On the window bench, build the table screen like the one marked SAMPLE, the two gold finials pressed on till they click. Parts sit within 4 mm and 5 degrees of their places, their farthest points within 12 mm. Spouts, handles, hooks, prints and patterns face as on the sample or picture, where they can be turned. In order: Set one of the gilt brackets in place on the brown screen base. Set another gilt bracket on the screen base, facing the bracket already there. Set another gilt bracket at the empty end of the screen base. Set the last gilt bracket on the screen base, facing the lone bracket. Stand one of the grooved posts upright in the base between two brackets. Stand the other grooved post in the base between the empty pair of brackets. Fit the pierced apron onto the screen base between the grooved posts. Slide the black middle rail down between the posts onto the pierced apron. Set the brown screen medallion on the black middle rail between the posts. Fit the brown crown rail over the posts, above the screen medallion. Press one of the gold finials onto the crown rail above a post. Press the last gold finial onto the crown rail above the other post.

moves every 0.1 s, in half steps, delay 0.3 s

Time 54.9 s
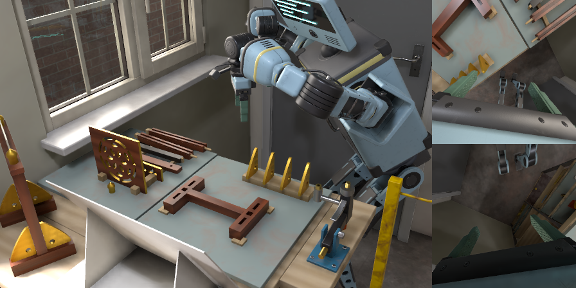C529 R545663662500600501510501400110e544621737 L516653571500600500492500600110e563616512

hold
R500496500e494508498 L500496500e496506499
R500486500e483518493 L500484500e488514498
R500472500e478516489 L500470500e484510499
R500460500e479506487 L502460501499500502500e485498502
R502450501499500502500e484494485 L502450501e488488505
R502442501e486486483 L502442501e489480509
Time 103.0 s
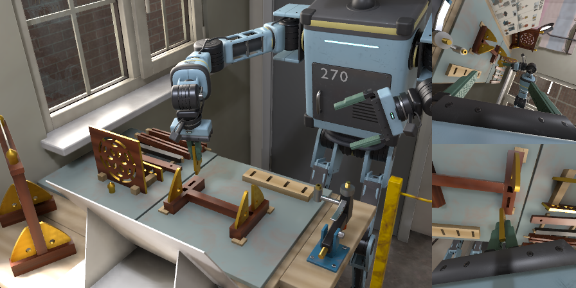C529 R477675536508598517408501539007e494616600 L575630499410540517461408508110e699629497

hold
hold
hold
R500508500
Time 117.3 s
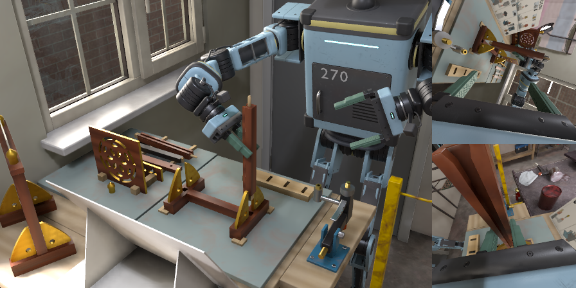C529 R520648493568557454444501417026e498622594 L575630499410540517461408508110e699629497

R500544500
R500534500
R499524502
hold
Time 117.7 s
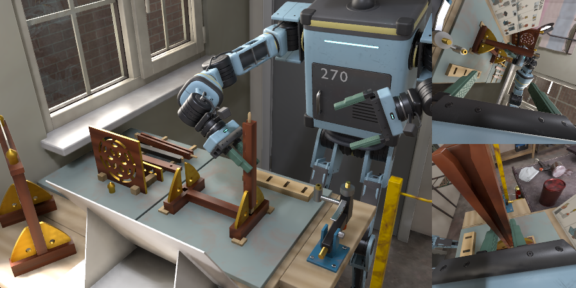C529 R520658493568557454444501417026e500627594 L575630499410540517461408508110e699629497

R500512500
hold
hold
R500512500500498500500
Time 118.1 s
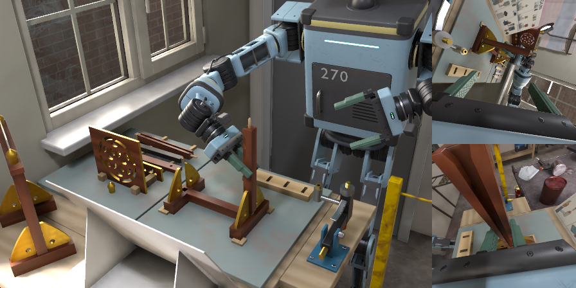C529 R520660493568556454444500417026e500628594 L575631499410540517461408508110e699629497

R500518500
R500524500
R500526500
R502526501501500502500
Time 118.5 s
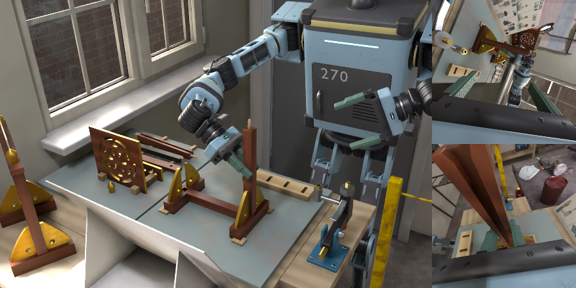C529 R520662493569556454445500417026e500629593 L575630499410540517461408508110e699629497

R502526499
R502528499
R502526499
R502522499
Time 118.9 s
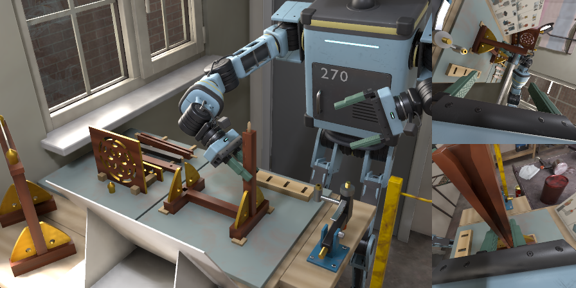C529 R520663493569556454444500417026e501630593 L575630499410540517461408508110e699629497

R502516499
R502510501
R502506501
hold
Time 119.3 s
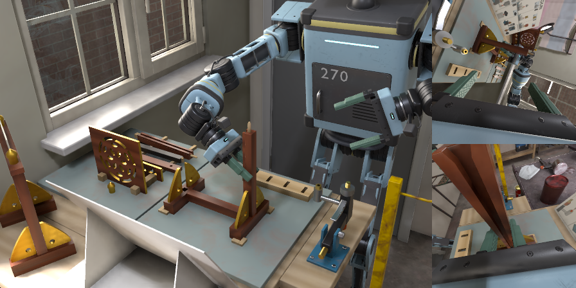C529 R520663493569556454444500417026e501630593 L575631499410540517461408507110e699629497

hold
hold
hold
R500508500
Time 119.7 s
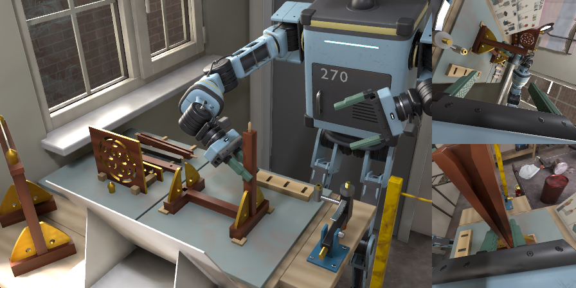C529 R520663493569557454444500417026e500630593 L575630499410540517461408508110e699629497

R500512500
R500520500
R502526501
R502532499
R502534499503500503500
